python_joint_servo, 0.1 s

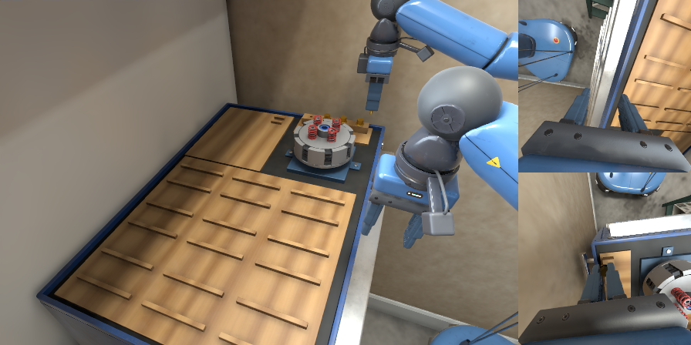R joints -4 26 85 0 -111 -11, 583 -177 84, 0 0 -100, -27 96 0, 13. L joints -4 -2 123 0 -113 -71, 427 190 81, 13 -1 -99, 96 25 13, 52. Torso joints 832. Base. Camera 384 557 476, 47 -61 -64, -82 -57 -6
right.servo_j([-0.077, 0.459, 1.480, 0.001, -1.941, -0.197])
right.gripper.move(0.013)
left.servo_j([-0.074, -0.034, 2.140, 0.003, -1.970, -1.242])
left.gripper.move(0.052)
torso.move(0.832)
base.move(0.000, 0.000, 0.000)

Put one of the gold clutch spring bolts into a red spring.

right.servo_j([-0.093, 0.474, 1.465, 0.000, -1.943, -0.320])
right.gripper.move(0.007)
left.servo_j([-0.073, -0.034, 2.140, 0.004, -1.970, -1.243])
